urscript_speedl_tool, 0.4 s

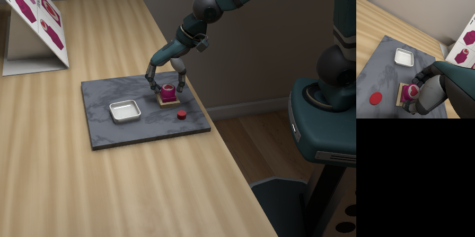R 4 566 813, 13 98 -13, -98 15 14, 45, tips 15 17 124, 22 77 125, 4 77 125. Camera 628, 3 64 77, 100 -5 0

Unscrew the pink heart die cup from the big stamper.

speedl(in_tool([-0.005, -0.002, -0.002, -0.37, 1.17, 1.22]), a=5)
rq_move(136)
set_thumb([0.000, 0.000, 0.000])
set_index([0.000, 0.000, 0.000])
set_middle([0.000, 0.000, 0.000])
